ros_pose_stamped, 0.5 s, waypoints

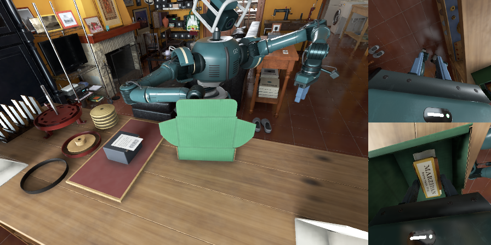R 384 -274 916, 0 1 -100, -90 43 0, 54. L 440 218 1014, -1 0 -100, 26 -97 0, 32. Base. Camera 956 -518 1450, -77 25 -59, 35 93 -6
right_pose: {position: {x: 0.3836, y: -0.2744, z: 0.9158}, orientation: {x: -0.533, y: 0.846, z: 0.003, w: 0.004}}
right_gripper: {position: 0.0537}
left_pose: {position: {x: 0.4399, y: 0.2182, z: 1.0139}, orientation: {x: 0.991, y: 0.132, z: -0.004, w: 0.001}}
left_gripper: {position: 0.0321}
base: {forward: 0.0000, left: 0.0000, turn_left: 0.000}

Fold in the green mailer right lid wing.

right_pose: {position: {x: 0.3820, y: -0.2670, z: 0.9641}, orientation: {x: -0.564, y: 0.826, z: 0.003, w: 0.003}}
right_gripper: {position: 0.0377}
left_pose: {position: {x: 0.4399, y: 0.2182, z: 1.0138}, orientation: {x: 0.991, y: 0.132, z: -0.004, w: 0.001}}
base: {forward: 0.0000, left: 0.0003, turn_left: 0.000}
